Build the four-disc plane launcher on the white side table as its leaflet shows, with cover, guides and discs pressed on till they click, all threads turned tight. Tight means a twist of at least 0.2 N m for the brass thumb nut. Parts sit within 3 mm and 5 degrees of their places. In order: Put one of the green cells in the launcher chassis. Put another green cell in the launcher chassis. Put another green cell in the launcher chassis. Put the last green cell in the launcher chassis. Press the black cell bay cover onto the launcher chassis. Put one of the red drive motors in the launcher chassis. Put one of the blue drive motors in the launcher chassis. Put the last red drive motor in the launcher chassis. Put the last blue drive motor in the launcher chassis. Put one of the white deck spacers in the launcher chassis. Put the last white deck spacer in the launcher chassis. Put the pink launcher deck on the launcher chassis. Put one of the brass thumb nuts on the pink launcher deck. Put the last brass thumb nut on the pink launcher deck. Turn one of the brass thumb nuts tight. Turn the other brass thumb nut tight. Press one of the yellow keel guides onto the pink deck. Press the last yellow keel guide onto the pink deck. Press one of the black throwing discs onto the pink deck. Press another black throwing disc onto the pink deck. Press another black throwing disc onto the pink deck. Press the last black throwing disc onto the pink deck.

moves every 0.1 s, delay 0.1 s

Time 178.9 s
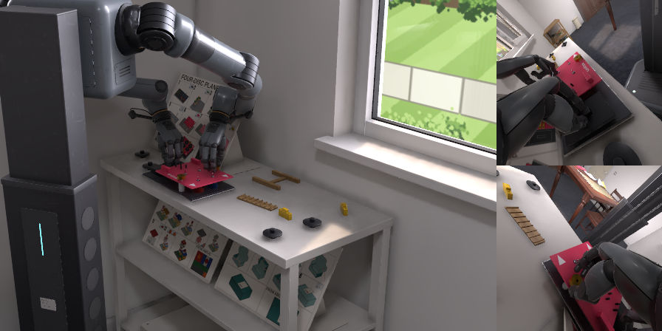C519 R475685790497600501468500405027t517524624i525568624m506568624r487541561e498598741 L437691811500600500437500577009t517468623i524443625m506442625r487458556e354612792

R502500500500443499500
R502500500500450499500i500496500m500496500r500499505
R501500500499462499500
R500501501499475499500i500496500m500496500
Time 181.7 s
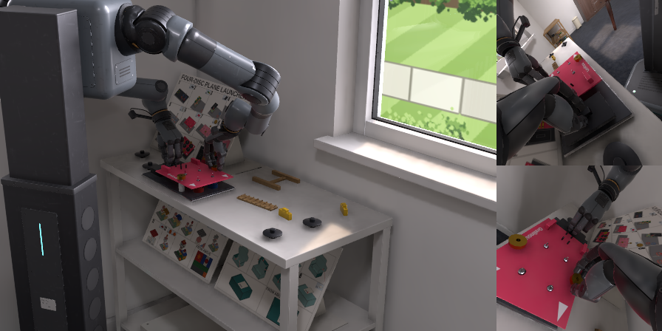C519 R477685791500600500443500582019t515528623i525564624m506562624r486543556e511596698 L437691811500600500437500577009t517468623i524443625m506442625r487458556e354612792

R499500500500472501500t501498500i500502500m500502500
R499500500499455500500t500498500i500503500m500502500 Li499510496m500508496r500499500
R500500501500446500500i500502500
R500500502500444500500
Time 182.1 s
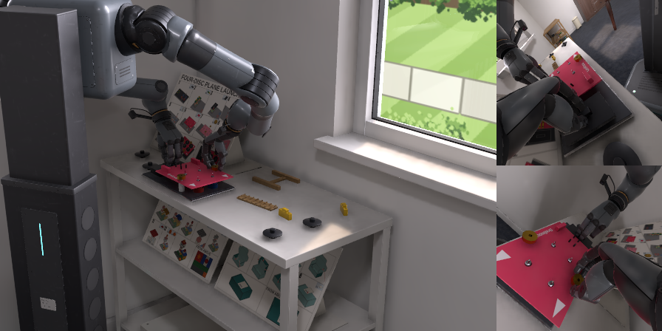C519 R476685790499600501419499559024t516525624i525566624m506565624r486543556e509600701 L437691811500600500437500577009t516468623i524443625m506442625r486458556e354612792

R500500502500443500500t501500500m500503500r500499503
R501500501499443500500i500501500r500498506
R501500501499444499500r500499505
R501500501500444499500r500499503
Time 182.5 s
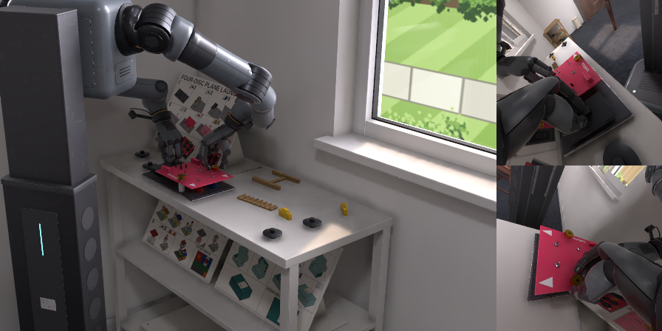C519 R475685790497600502402498480027t516524624i525567624m506567624r487542559e505602721 L437691812500600500437500577009t517468623i524443625m506442625r486457556e353612792

R501500501500443499500r500500501
R501500501499443498500
R501500501499443498500
R501500501500443498500
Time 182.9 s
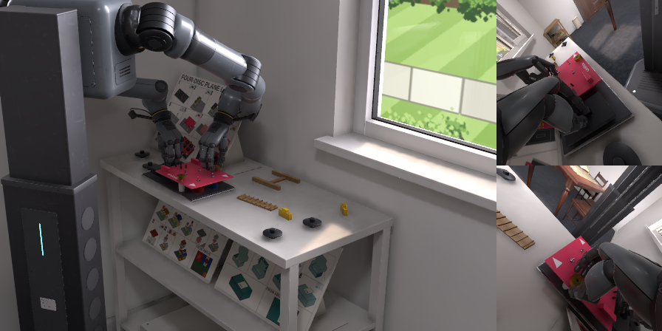C519 R475685790496600501441499420028t517524624i525568624m506568624r487541562e499599738 L437691812500600500437500577009t517468623i524443625m506442625r486457556e353612792

R502500501500443498500
R502500501500443498500
R501500501500450499500i500496500m500496501r500499505
R501501501500461499500
